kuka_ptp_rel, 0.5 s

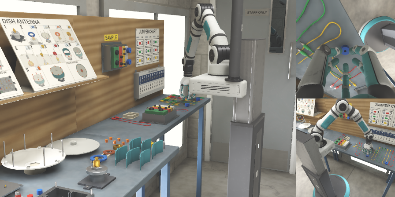R joints 48 41 105 1 33 -144, 408 -382 65, 0 1 -100, -10 100 1, 40, tips 0 -28 147, 26 -8 146, 16 22 147, -16 22 147, -26 -9 146. Torso joints 778. Base. Camera -515 1938 540, 46 -87 -19, -88 -47 0

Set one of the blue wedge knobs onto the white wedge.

PTP_REL {A1 0.39, A2 1.92, A3 -1.18, A4 0.01, A5 -0.74, A6 -0.40}
